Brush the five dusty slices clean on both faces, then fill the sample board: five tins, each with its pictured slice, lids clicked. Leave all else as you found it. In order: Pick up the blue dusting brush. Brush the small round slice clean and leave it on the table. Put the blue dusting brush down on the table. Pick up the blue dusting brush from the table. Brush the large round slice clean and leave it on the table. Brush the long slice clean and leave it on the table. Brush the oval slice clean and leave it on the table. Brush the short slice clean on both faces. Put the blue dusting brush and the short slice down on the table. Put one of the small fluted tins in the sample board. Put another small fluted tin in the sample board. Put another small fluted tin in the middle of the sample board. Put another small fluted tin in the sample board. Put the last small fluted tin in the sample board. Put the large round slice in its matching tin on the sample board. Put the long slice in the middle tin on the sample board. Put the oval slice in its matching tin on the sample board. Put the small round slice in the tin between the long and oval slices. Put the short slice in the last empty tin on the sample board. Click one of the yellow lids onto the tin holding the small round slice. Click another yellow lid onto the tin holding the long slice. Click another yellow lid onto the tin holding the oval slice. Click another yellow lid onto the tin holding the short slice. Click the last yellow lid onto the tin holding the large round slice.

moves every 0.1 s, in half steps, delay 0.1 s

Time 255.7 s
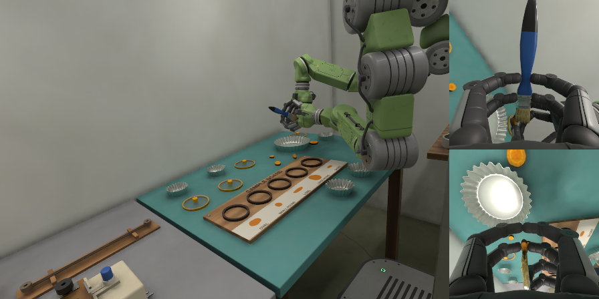C518 R574575530483598488559500419000t518492630i518505630m482512630r482488631e644536492 L556558517436499577534410527010t518515630i518489630m482482630r482519630e588562393

L504500500i497510494m496508497r496490496
L504500500i497510494m496508496r496490495
L498498496i497510494m496508496r496490495
L498498496i497510494m496508496r496490495
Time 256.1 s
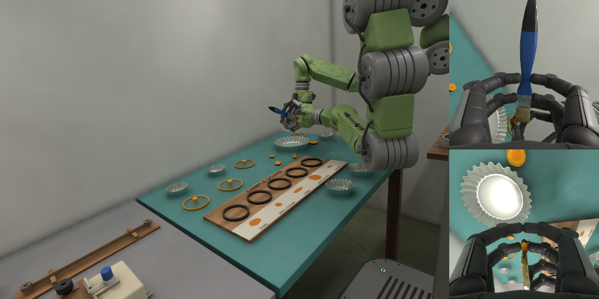C518 R574575530483598488559500419000t518492630i518505630m482512630r482488631e644536492 L556558517436499577534410527010t518515630i518489630m482482630r482519630e588562392

L506500502i497510494m496508496r496490495
L504500502i497510494m496508497r496490496
L498496496i497510494m496508497r496490496
L498498496i497510494m496508497r496490496
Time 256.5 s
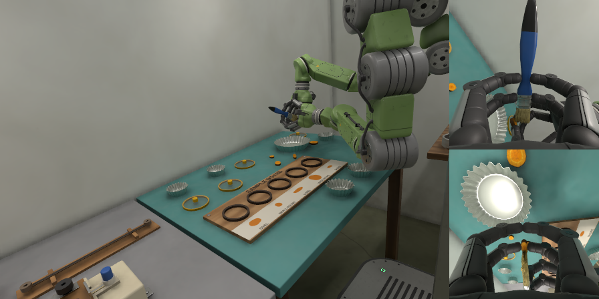C518 R574575530483598488559500419000t518492630i518505630m482512630r482488631e644536492 L555558517436499577534410527010t518515630i518489630m482482630r482519630e588562393

L506500502i497510494m496508496r496490495
L504500500i497510494m496508496r496490496
L496498494i497510494m496508496r496490496
L498498496i497510494m496508496r496490495
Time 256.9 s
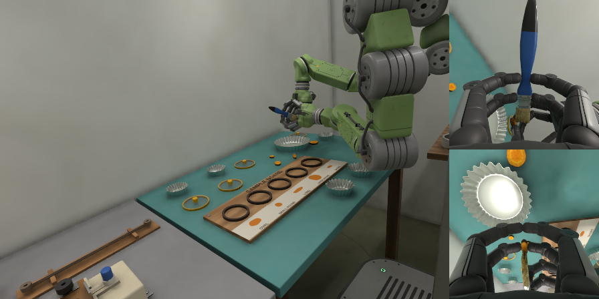C518 R574575530483598488559500419000t518492630i518505630m482512630r482488631e644536492 L556558517436499577534410527010t518515630i518489630m482482630r482519630e588562393

L506500502i497510494m496508496r496490495
L504500502i497510494m496508496r496490495
L496498496i497510494m496508497r496490496
L498498496i497510494m496508497r496490496
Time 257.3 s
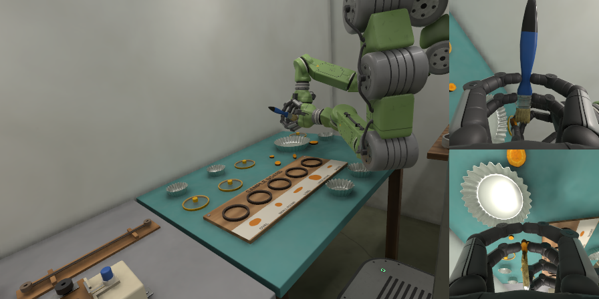C518 R574575530483598488559500419000t518492630i518505630m482512630r482488631e644536492 L555558517436499577534410527010t518515630i518489630m482482630r482519630e588562393

L506500500i497510494m496508497r496490496
L506500500i497510494m496508496r496490496
L498498496i497510494m496508496r496490496
L498498496i497510494m496508496r496490495
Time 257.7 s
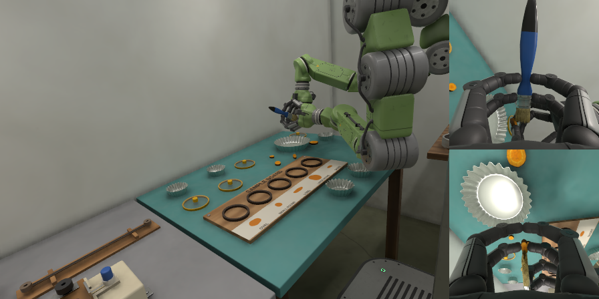C518 R574575530483598488559500419000t518492630i518505630m482512630r482488631e644536492 L556558517436499577534410527010t518515630i518489630m482482630r482519630e588562392

L504500502i497510494m496508496r496490495
L504500502i497510494m496508496r496490495
L498498496i497510494m496508497r496490496
L498498496i497510494m496508497r496490496
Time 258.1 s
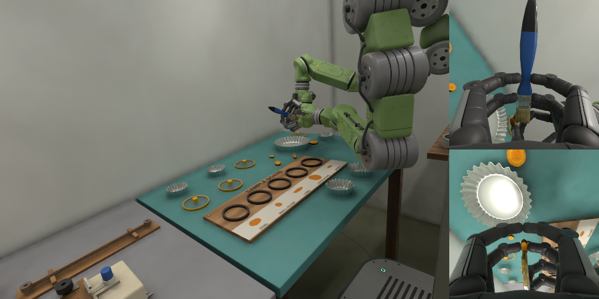C518 R574575530483598488559500419000t518492630i518505630m482512630r482488631e644536492 L555558517436499577534410527010t518515630i518489630m482482630r482519630e588562393

L506500500i497510494m496508497r496490496
L504498500i497510494m496508496r496490496
L498498496i497510494m496508496r496490496
L498498496i497510494m496508496r496490496
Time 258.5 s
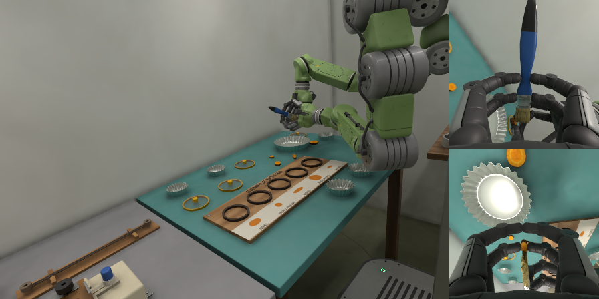C518 R574575530483598488559500419000t518492630i518505630m482512630r482488631e644536492 L555558517436499577534410527010t518515630i518489630m482482630r482519630e588562392

L506500502i497510494m496508496r496490495
L504500500i497510494m496508496r496490495
L496496496i497510494m496508497r496490496
L494490496490494494500i497510494m496508497r496490496
